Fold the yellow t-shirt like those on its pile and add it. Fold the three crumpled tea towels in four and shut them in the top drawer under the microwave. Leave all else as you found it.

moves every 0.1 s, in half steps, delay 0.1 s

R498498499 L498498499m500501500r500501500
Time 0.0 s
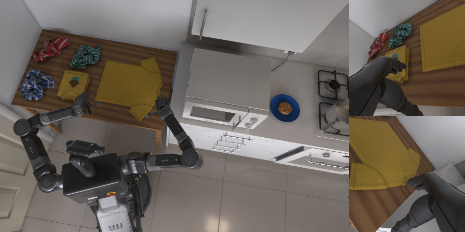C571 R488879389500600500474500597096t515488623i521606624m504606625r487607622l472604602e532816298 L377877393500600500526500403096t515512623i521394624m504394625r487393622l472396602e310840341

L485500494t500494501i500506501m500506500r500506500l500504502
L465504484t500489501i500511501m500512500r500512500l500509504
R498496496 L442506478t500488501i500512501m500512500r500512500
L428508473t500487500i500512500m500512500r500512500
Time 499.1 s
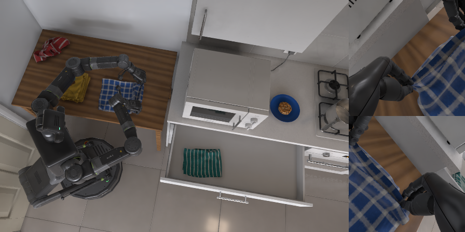C571 R449901399498600500598502518000t515541625i523556626m504554627r487547621l473549610e454851320 L453901447500600500405500532000t514459624i522447626m505448625r488453621l472451610e354859449

L498492499
hold
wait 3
R501482496501498496500 L497484498501500498500
R499468494500498493500 L495468496501498496500
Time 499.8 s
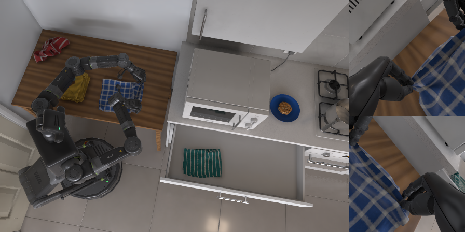C571 R448899399498600500598502518000t515541625i523556626m504554627r487547621l473549610e454850321 L453899447500600500405500532000t514459624i522447626m505448625r488453621l472451610e354858449

R498456493500498493500e499470502 L492456497500498493500
R495454494500498493500 L492452497500496490500e486482509
R498448493500498490500 L492448494500496490500i497524488
R498444493501496488500e494452498 L492442494500496490500
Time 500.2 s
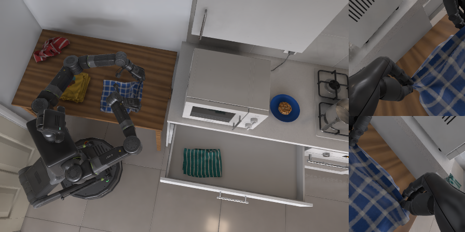C571 R448892398503600500598497519000t515541625i523556626m504554627r487547621l473549610e454844321 L452892447505600500405505531000t514459624i522448626m505448625r488453621l472451610e351856451

R499442492499496487500e492442497 L491442491500496490500
R500436490499496487500e491442496 L490438490498496489500
R498434489499496487500e486436495 L488434489499496487500
R498432489501498488500e485434489 L488432489499496487500
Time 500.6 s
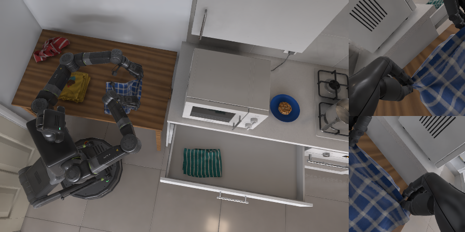C571 R448880397512599500597489522000t515541625i523556626m504554627r487547621l473549610e453834320 L451881445512599500405512528000t514458624i522447626m506448625r488453621l472451610e347852452

R497432488499498487500e485442489 L488432486499496487500
R498430486501496486500e482442487 L489428487499494487500
R499430487501492486500e481438481 L489428485502492487500
R501430486501488486500e488448472 L490430483502488487500
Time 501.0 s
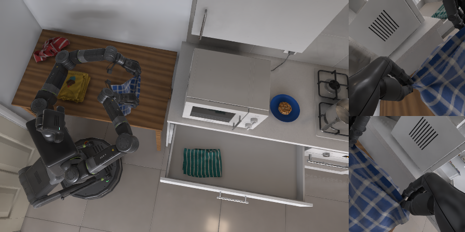C571 R448867395521598500595479524000t515541625i523556626m504554627r487547621l473549610e449821318 L449867443522598500405521525000t514459624i522447626m505449625r488453621l472451610e342848454

R503426482503484485500e494456464 L490424480503484485500
R505432479505482486500 L488432476503480485500
R511428481505480486500 L489430475503478485500
R515430479503480485500 L488432472503480485500
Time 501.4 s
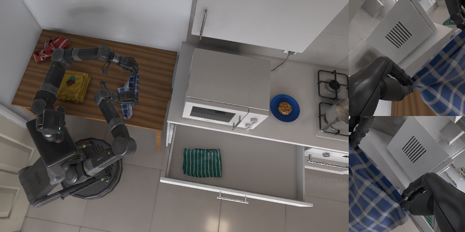C571 R449852393531595505589469533000t515541625i523556626m504554627r487547621l473549610e448811311 L447852440531595505406530515000t514459624i522448626m505449625r488453621l472451610e338843454

R517432477503480485500 L488432472503480485500
R519432477505482486500 L488432469503480485500
R520436475505482486500e506486445 L489434467504480488500
R522438477505482486500 L490438466504482488500
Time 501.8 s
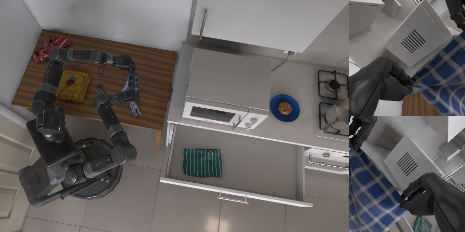C571 R453838389539591512580460544000t515541625i523556626m504554627r487547621l473549610e449807300 L445839435540591512408540502000t515459624i522448626m505449624r488453621l472451610e337838454

R522440477505482486500e511504451 L490440466504482488500e507466490
R522444477504484488500 L490444466504482488500e507464490
R525448476503484490500 L489446467504484488500
R522450477503486490500 L491450469503486490500
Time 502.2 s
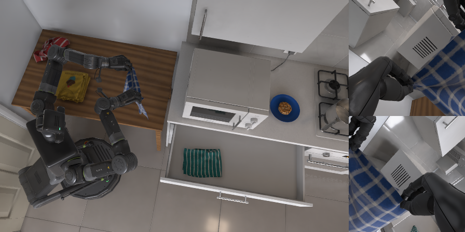C571 R458826385546587520570451552000t515541625i523556626m504554627r487547621l473549610e451807290 L443826429546587520413548491000t515459625i522448626m505450624r488453621l472451610e338831452

R521454478504486491500 L491454469503486490500
R520458480504488491500 L491458471501486491500
R519462481504490491500 L492462474501488491500
R516466485503490492500 L494466478503490492500
